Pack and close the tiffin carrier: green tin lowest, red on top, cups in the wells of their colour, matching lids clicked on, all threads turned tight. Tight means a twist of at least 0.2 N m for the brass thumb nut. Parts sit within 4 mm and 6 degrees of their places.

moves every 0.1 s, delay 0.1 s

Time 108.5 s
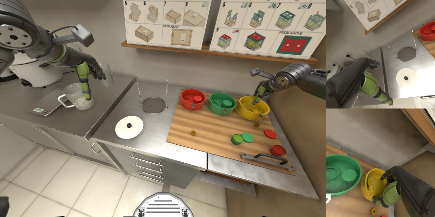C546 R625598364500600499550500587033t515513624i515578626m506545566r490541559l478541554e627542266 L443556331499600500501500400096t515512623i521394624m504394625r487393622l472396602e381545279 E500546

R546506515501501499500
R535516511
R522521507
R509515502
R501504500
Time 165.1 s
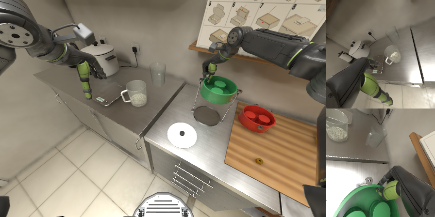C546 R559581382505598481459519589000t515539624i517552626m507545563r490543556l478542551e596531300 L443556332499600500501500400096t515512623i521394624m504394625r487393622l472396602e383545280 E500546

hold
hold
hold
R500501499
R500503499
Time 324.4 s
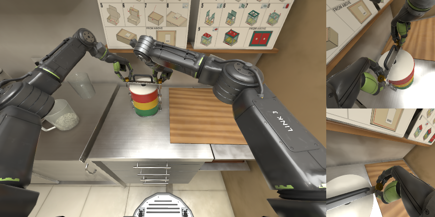C546 R497581379488598513573500569016t515531624i524562625m505562624r490543556l478542551e549541312 L452581383513598486428499430016t515468623i523438624m506436624r490457556l478458551e410551304 E500546

R503498500500483501500t500498500i500502500m500503500 L502499500500483500500t500501500i500498500m500499500
R502498498500467501500 L500499498500468500500e474497484
R502499497500459500500 L500499496500460500500m500499500
R502500498500457500500 L501499496500458500500
R502501499499457501500e530510498 L501499497500457500500e496496496
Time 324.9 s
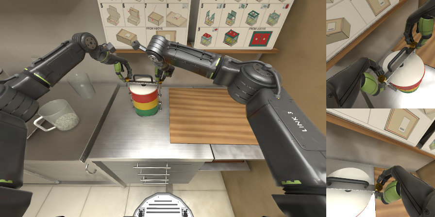C546 R497580380484598507538500593022t515528624i524565625m505565625r490543556l478542551e562542313 L452581383517598492463499407021t514471624i523436625m506433625r490457556l478458551e402550298 E500546

R501500499499457501500e523508497 L501499497500457499500
R500500499500457501500i500499499 L502499498500457499500i499501499m500502499
R500500500500457501500i500498499 L502498498500457500500i499502499
R500500500500458501500m500499500e489511504 L501498498500458500500
R499499501500460501500 L500498499500460500500m500503499
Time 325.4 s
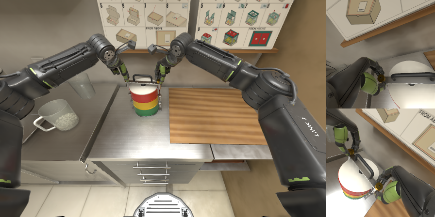C546 R497581380484598491458502591022t515528624i524565625m505566625r490543556l478542551e572548312 L452581383518598508542500409021t515470623i523436624m506432625r490457556l478458551e404546300 E500546

R499498500501469500500i499498500 L500498499500469500500m500503499
R499499498501485500500e485499502 L500498499500485501500m500503499
R500500498i500499500
Ri500501500 L500498498500500500500
R501500498500500500500 Lt501497500i500502500
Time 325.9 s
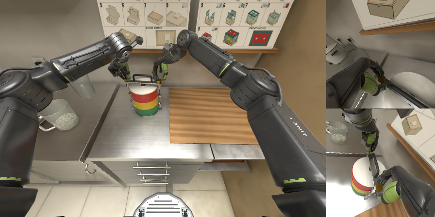C546 R496580380488598485424501565022t515528624i524564625m505565625r490543556l478542551e565549313 L451581384512598515577500436021t515472624i523436624m506435624r490457556l478458551e413544305 E500546

Lt501497499
L501499499t500496499m501500500
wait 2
Lt500495499
R500500498m500500499 Li500502499
Lm499500500
Lt501495498
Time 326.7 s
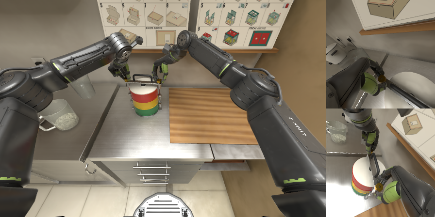C546 R497580380488598485424501565022t515528624i524565625m505565624r490543556l478542551e565549313 L452581384512598515577500436021t515471624i523436624m507435624r490457556l478458551e413544305 E500546

hold
Rt500503500i500497500m501498501r501497510l501497509 Lt501495499i500499500r500503510l501503509
R501499498500502500500 L500499499500502500500t502485496i500504499m500505498r500502508l501502507
R501498498500507500500t500500501i500502500m501502501 L500499499500507500500t503474491i499510497m500511496r500500503l500501502
R502499497500520500500t502515495i499495498m500495497r500501501l500501500 L500499498500520500500t503469488i498513496m500514495r500500497l501500498
R502499496500533500500t504530488i498487496m499487494r500500497l500500497 L500499498500533500500t504467485i498515495m500515494r500500497l501499498
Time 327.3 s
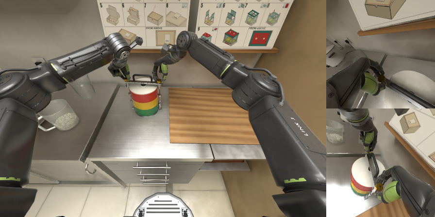C546 R496581380487598485430501571021t515529625i524565625m506566625r491540566l479539560e566549313 L452581384513598513571500429017t515468623i523437624m506435624r490459562l478460556e412545304 E500546

R501499495500539500500t505536483i497482494m499483492l501500497 L500499497500539500500t504463481i498517494m500518492r500500497l501499498e475506486
R500498495500541500500i497481493m499482492r500500497l501500497e502492499 L500499497500541500500l500500498
R500498496500543500500i497480493m499481492r500500497e490498502 L500499498500543500500t503466483r500499497l500500498e485504489
R500498496500544500500t505530486i497482493m500482492l500500498e479495503 L500499498500544499500t503468485i497515494m499518492l500500498
R500498497500544500500t505527488i496485494m501484493r500500497l500500498e470490503 L500499499500543499500t502472487i497513495m499515493r500499498l500499498
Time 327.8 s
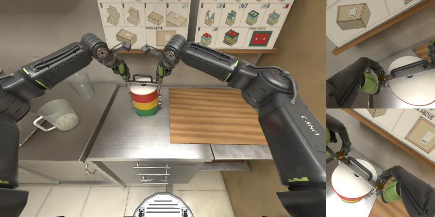C546 R497581379482598499498501600014t514534623i525562625m505564624r491540561l479539555e572546312 L452581383518598500503499400015t516467623i525438624m506434624r490459558l479460553e400548297 E500546

R500498497500543500500t504523491i496488496m501488495l500500498 L500499499500542500500t501474489i497511496m500515494
R500497498500541500500t503519493i497490497m499490496r499501497l500501498 L501498500500541500500t501476490i497510497m501514495r500499499l500499499
R501498499499541500500t503517494i497491497m499491497l500501498 L503498501500541500500m500513495
R501498499500530500500t503515495i498492497m500492497 L503499500501530500500t500477491m500513495
R502498499500514499500t503514495r500501499l500501499 L504499499501514500500t500477491i498510496m500512495
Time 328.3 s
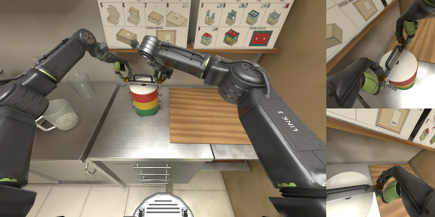C546 R497581379486598513568500573016t515532623i524563625m505564624r490540557l479540552e554542313 L452581383514598486432499426016t516468623i523437624m505435624r490458556l478459551e408551302 E500546

Lt500478491
Rt503518494i498491497m500491496r500502499l500501499 L503498498500500500500t500478492m501511496
Li499509497m500510496
R502498499500498501500t501509498i499496499m500496499r500501500 L503498499500498500500t500489497i499504499m500505498
R503498499500495501500t500499500i500501500m500501500r500499501l500500501 L503499501500496500500t500500499i500499500m499500500
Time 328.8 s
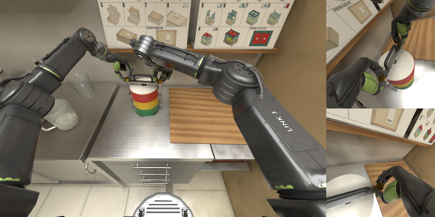C546 R497581379488598513572500569016t515532624i524563625m505564624r490542556l478542551e549542312 L452581383513598486428500431017t516468624i524438624m505436624r490458556l478459551e411551304 E500546

R503498499500484500500t500498500i500502500m500502500e516498501 L502499500500485500500t500501500i500498500m500498500e488498495
R502499499500469500500r500499500 L501499498500469501500
R501499498499460500500 L500499496500459500500
R502499498499457500500 L501499496500457500500m500501500
R502500499500457501500e531510498 L501499497500457500500e494495495
